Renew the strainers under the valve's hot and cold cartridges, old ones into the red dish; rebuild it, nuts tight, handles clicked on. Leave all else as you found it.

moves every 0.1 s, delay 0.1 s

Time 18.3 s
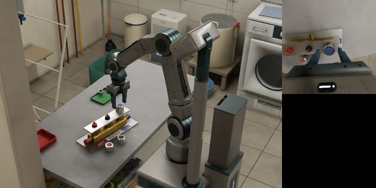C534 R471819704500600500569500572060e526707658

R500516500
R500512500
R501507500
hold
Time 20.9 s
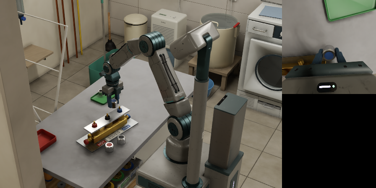C534 R462839731501600500569500572041e509723683

R500520500
R500512500
hold
R500501500
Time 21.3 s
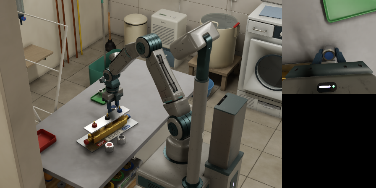C534 R462848732500600500569500572041e507727688

hold
hold
R500500500500500500535
hold
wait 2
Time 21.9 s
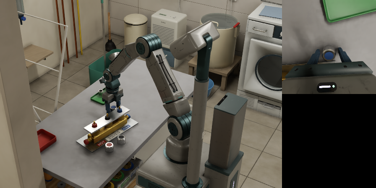C534 R462849732500600500569500572076e507727688

R500493500
R500481500
R500467499500505500500
R500458496500513500500
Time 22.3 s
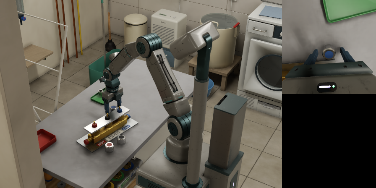C534 R462846732500600500569500572076e508726686

R499455489500524500500
R498455479500535500500
R496460467500542500500
R495465458500545499500
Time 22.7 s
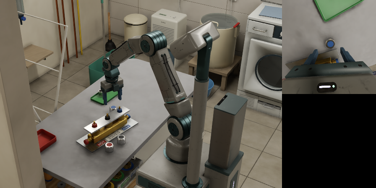C534 R461828728500600500588500548076e512718676

R495472451499545499500
R494478447499545500500
R495485446500545500500
R494492446500545499500
